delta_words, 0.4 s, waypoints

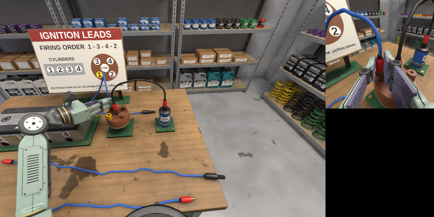R -249 381 472, 64 20 74, 75 0 -66, 15. Base. Head -6 42. Camera 540, 0 66 75, 100 0 0

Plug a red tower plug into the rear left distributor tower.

R right 1 down 17 away 1 tipnear 1 tipleft 1 close 15 B500500500
